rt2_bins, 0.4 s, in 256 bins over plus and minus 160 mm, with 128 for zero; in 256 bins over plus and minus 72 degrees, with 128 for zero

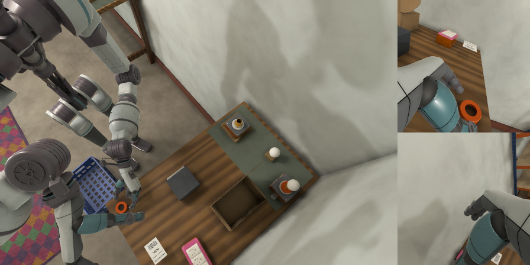R 661 -307 539, 76 19 -62, 7 -98 -21, 119, tips 21 -14 152, 30 130 154, 6 130 155. L 440 -289 34, 0 -80 -60, -100 -1 1, 44, tips 21 -14 153, 21 -102 154, 9 -55 93. Base. Camera 779 -163 1083, -18 31 -93, 87 50 0

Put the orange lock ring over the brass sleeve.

0 128 128 128 128 128 128 0 128 128 128 128 128 128 128 128 128 128 113 117 128 128 128 184 128 125 128 128 132 128 128 128 128 128 128 128
